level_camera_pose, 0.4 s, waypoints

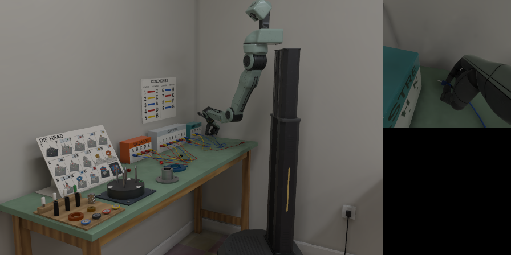R 146 562 2781, -25 94 23, 73 3 68, 0, tips 22 41 128, 24 68 130, 8 53 76, -13 50 69. Base. Camera 586, 0 18 98, 100 0 0
R536641945475594523573503568000t500500500i500500500m500500500r500500500 B500500500

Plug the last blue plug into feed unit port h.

R536632936461592500556524580000t501508497i501492496r500501499
